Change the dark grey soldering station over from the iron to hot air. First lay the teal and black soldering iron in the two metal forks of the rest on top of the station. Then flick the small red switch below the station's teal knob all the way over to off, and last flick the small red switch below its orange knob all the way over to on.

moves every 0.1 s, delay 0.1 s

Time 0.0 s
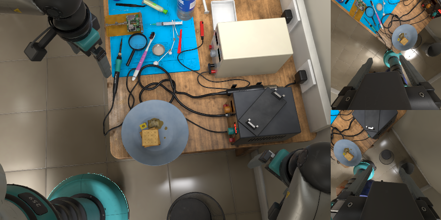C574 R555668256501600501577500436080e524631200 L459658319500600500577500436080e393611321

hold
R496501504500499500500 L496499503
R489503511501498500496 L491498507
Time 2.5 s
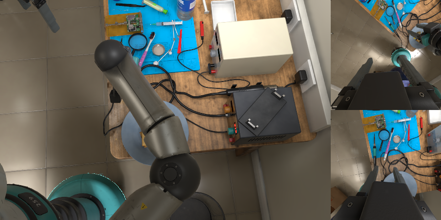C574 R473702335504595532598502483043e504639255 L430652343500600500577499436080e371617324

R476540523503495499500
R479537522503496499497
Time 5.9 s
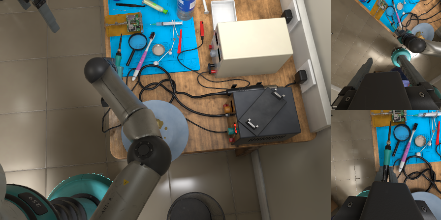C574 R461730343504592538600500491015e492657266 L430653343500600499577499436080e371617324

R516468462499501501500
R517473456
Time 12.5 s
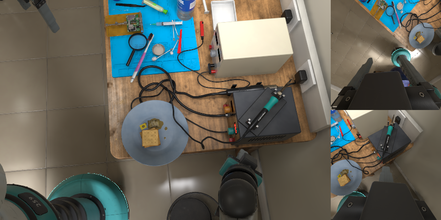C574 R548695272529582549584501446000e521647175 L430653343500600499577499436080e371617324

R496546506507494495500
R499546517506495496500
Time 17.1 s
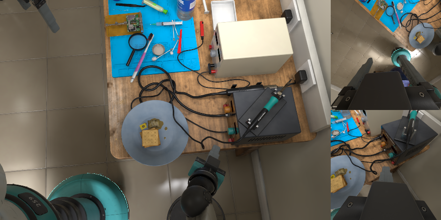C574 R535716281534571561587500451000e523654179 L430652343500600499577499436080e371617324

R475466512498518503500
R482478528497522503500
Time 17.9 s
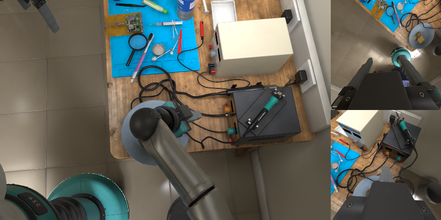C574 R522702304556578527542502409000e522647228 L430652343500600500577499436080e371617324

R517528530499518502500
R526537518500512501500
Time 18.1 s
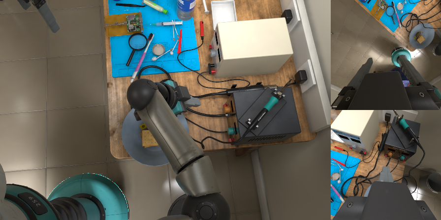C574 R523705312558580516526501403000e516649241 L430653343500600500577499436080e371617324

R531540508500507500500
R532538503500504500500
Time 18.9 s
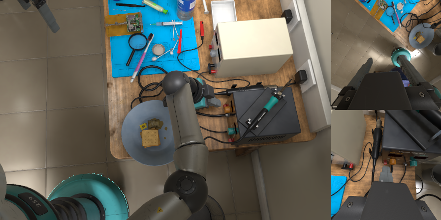C574 R541729317558581505508500400000e510663249 L430652343500600500577499436080e371617324

R501500500
hold
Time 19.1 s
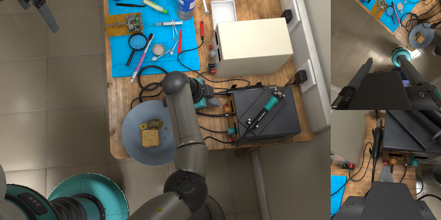C574 R541729318559581505509500400000e510663249 L430652343500600499577499436080e371617324

hold
R502508501
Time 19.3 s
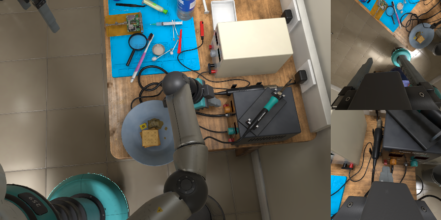C574 R541729318559581505509500400000e510663249 L430652343500600499577499436080e371617324

R504518502
R505524502
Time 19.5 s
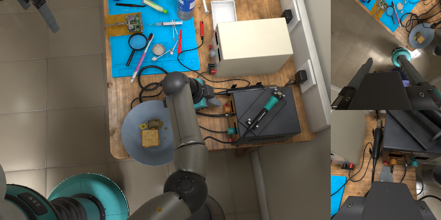C574 R542730318559581506509500400000e510663249 L430652343500600500577499436080e371617324

R506525501500501500500
R506522502
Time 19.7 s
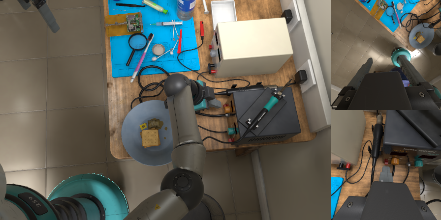C574 R543735318559581505509500400000e508666250 L430653343500600499577499436080e371617324

R507518502
R508509501
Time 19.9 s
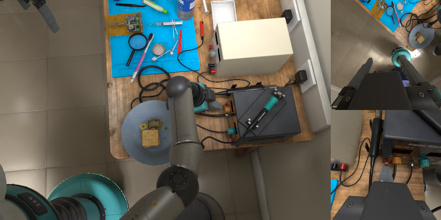C574 R544740318559581505508500400000e506669252 L430653343500600500577499436080e371617324

R509500500
R506493501
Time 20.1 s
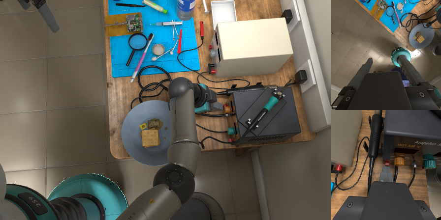C574 R546743319559581504508500400000e504671253 L430653343500600499577499436080e371617324

R505490501
R504492501
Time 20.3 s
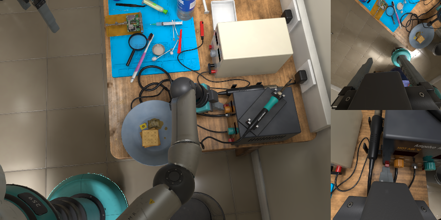C574 R546742319558581505508500400000e504670253 L430652343500600500577499436080e371617324

R504495500
hold
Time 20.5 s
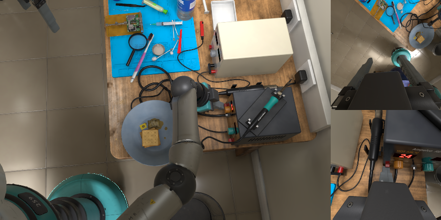C574 R547741319558581505508500400000e505670253 L430653343500600499577499436080e371617324

hold
R495494499
R487490498
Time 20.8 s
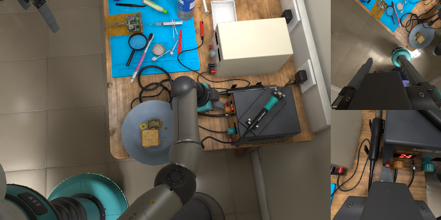C574 R547741319558582505508500400000e505670252 L430653343500600499577499436080e371617324

R481483498
R480476498500500500527
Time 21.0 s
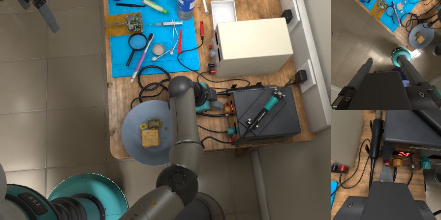C574 R544739319559581505508500400000e506668252 L430652343500600499577499436080e371617324

R479467499
R478462498499500501540
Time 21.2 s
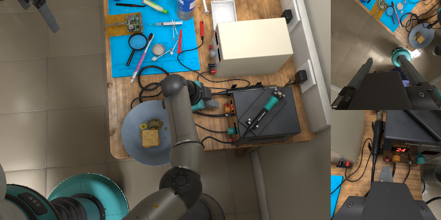C574 R540734318559581505508500400000e508665250 L430653343500600499577499436080e371617324

R479462498499500501540
R480465498500501500540
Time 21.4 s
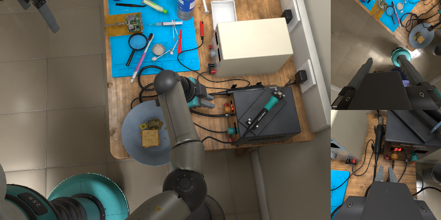C574 R535726318559581505509500400018e510661250 L430653343500600499577499436080e371617324

R484471499500501500540
R489480499499500500540
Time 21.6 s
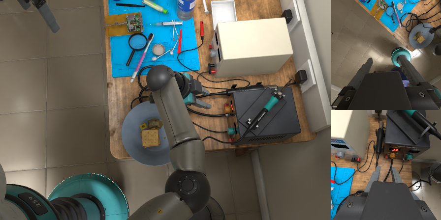C574 R531718317559581505509501400036e510656249 L430653343500600499577499436080e371617324

R494490500499500500535
hold
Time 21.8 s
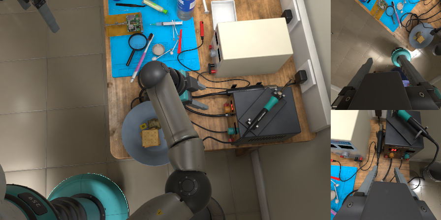C574 R528713317559581505508500400054e511654249 L430653343500600499577499436080e371617324

hold
R500500500
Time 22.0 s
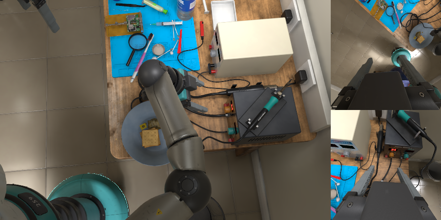C574 R528713317559581505508500400072e510654250 L430653343500600499577499436080e371617324

hold
hold
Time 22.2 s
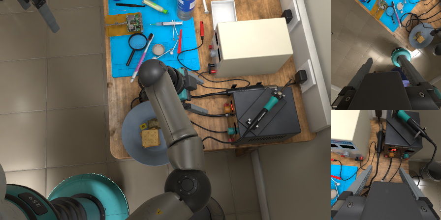C574 R528713317559581505508500400080e510654250 L430653343500600499577499436080e371617324

hold
hold
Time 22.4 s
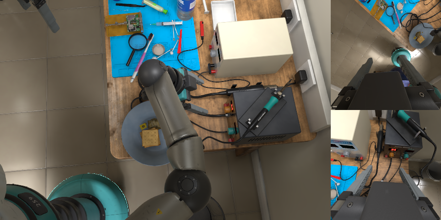C574 R528713317559581505508500400080e510654250 L430653343500600499577499436080e371617324

hold
hold
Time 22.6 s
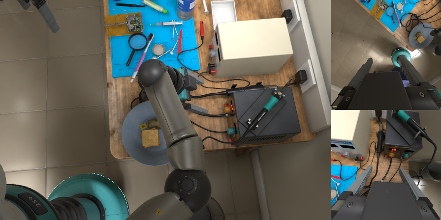C574 R528713317559581505508500400080e510654250 L430652343500600499577499436080e371617324

hold
hold
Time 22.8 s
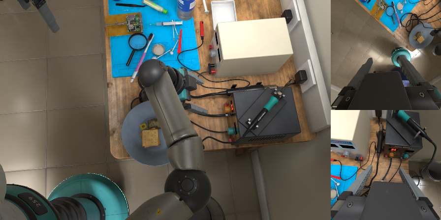C574 R528713317559581505508500400080e510654250 L430652343500600499577499436080e371617324

done
